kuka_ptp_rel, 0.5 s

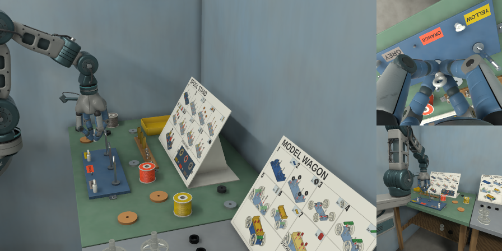R joints 20 -43 0 127 0 52 -10, 486 57 941, 2 1 -100, 84 54 3, 8, tips 0 -13 156, 13 0 157, 0 14 157, -13 0 157. Torso joints 569. Base. Camera 699 -1315 1544, 8 92 -39, 100 -9 0

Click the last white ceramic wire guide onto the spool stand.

PTP_REL {A1 6.19, A2 0.92, A3 9.29, A4 8.48, A5 -0.37, A6 -18.17, A7 -10.34}
GRIP(0.0)
